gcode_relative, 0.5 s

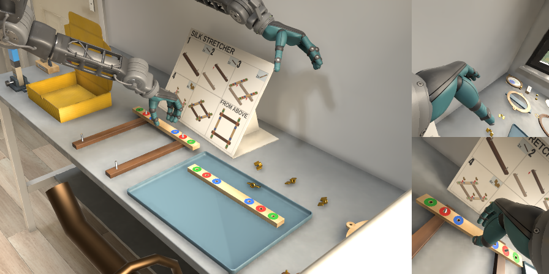R -40 143 846, -1 0 -100, -3 100 0, 35, tips 15 22 124, 21 72 126, 4 72 125, -12 73 122. L 338 320 1104, 64 -32 -69, -49 -87 -4, 96, tips 15 12 123, 21 -106 124, 4 -106 125, -13 -107 122. Base. Camera 1094 -665 1599, -65 57 -51, 66 75 0

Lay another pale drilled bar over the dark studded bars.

T1 G91 G1 X109.1 Y-19.6 Z11.5 A0.0 B0.0 C0.0 S35.6
